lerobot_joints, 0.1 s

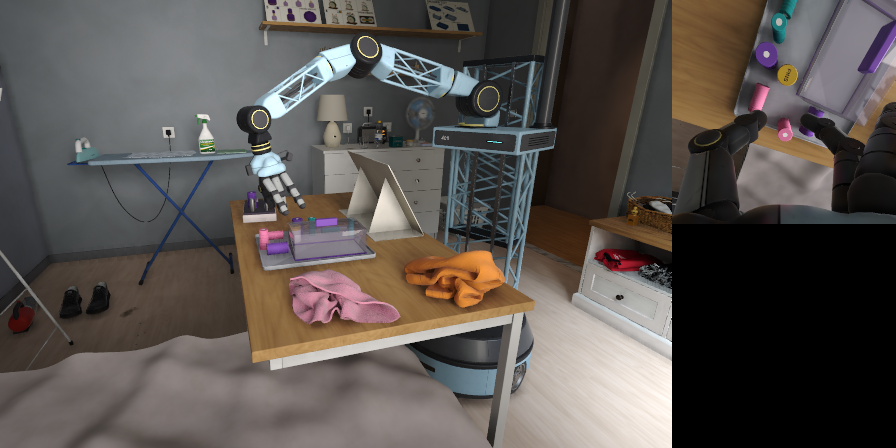R joints 28 69 28 57 -28 71 -87, 859 -219 903, -19 5 -98, 8 100 3, 45, tips 0 -35 176, 30 125 157, 0 33 178, -30 125 157. Torso joints 592. Base. Camera 1487 837 1223, -61 -73 -30, -77 64 0
{"j1.pos": 27.7, "j2.pos": 69.1, "j3.pos": 27.9, "j4.pos": 57.4, "j5.pos": -27.6, "j6.pos": 70.7, "j7.pos": -87.4, "grip.pos": 29, "thumb_x.pos": 0.0, "thumb_y.pos": -35.3, "thumb_z.pos": 175.9, "index_x.pos": 30.3, "index_y.pos": 124.6, "index_z.pos": 157.2, "middle_x.pos": 0.0, "middle_y.pos": 32.8, "middle_z.pos": 178.0, "ring_x.pos": -30.3, "ring_y.pos": 124.8, "ring_z.pos": 156.7, "t1.pos": 592.0, "forward.pos": 0.0, "left.pos": 0.0, "turn_left.pos": 0.0}

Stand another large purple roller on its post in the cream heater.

{"j1.pos": 30.5, "j2.pos": 67.4, "j3.pos": 30.3, "j4.pos": 63.2, "j5.pos": -23.4, "j6.pos": 62.3, "j7.pos": -82.1, "grip.pos": 29, "thumb_x.pos": 0.0, "thumb_y.pos": -35.5, "thumb_z.pos": 175.9, "index_x.pos": 30.3, "index_y.pos": 124.2, "index_z.pos": 157.4, "middle_x.pos": 0.0, "middle_y.pos": 33.4, "middle_z.pos": 177.9, "ring_x.pos": -30.3, "ring_y.pos": 125.7, "ring_z.pos": 156.8, "t1.pos": 592.0, "forward.pos": 0.0, "left.pos": 0.0, "turn_left.pos": 0.0}
